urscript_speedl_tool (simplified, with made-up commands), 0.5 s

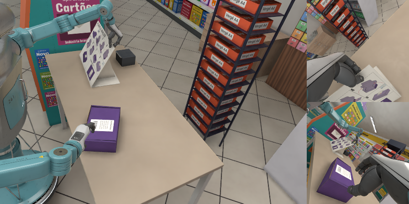R -178 727 598, 13 85 52, 20 -53 82, 50, tips 15 14 125, 21 79 125, 4 79 126. L -170 641 1246, -30 94 -15, -84 -34 -42, 0, tips 15 -39 124, 21 -51 125, 3 -52 125. Base. Camera 897, 8 64 76, 99 -13 0

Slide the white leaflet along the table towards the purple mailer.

right: speedl(in_tool([0.000, 0.000, 0.000, 0.00, 0.00, 0.00]), a=5)
right: rq_move(122)
right: set_thumb([0.000, 0.000, 0.000])
right: set_index([0.000, 0.000, 0.000])
right: set_middle([0.000, 0.000, 0.000])
left: speedl(in_tool([0.027, 0.005, 0.002, 0.00, -0.01, 0.04]), a=5)
left: rq_move(255)
left: set_thumb([0.000, 0.000, 0.000])
left: set_index([0.000, 0.000, 0.000])
left: set_middle([0.000, 0.000, 0.000])
set_base([0.000, 0.000, 0.000])
